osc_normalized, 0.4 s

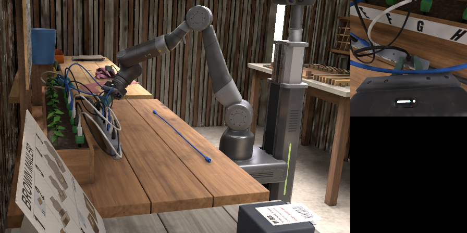R 616 -197 858, 66 30 -69, 42 -91 0, 26. Base. Camera 844 1543 1275, -30 -92 -25, -95 30 5

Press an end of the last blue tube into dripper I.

[-0.100, -0.046, 0.102, -0.005, 0.009, -0.002, 0.52, 0.000, 0.000, 0.000]
